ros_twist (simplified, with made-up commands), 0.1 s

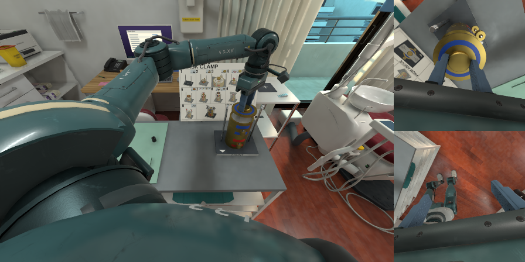R 373 -302 475, 0 0 -100, 0 -100 0, 110. L 546 220 220, 0 0 -100, -100 7 0, 39. Base. Head 42 45. Camera 90 56 532, 52 47 -71, 67 -74 0

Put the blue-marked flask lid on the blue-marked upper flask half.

right_twist: {linear: {x: 0.000, y: 0.000, z: 0.000}, angular: {x: 0.00, y: 0.00, z: 0.00}}
right_gripper: {position: 0.110}
left_twist: {linear: {x: -0.002, y: 0.000, z: -0.013}, angular: {x: 0.00, y: 0.00, z: 0.00}}
left_gripper: {position: 0.031}
cmd_vel: {linear: {x: 0.000, y: 0.000}, angular: {z: 0.00}}
head: {pan: 0.00, tilt: 0.00}
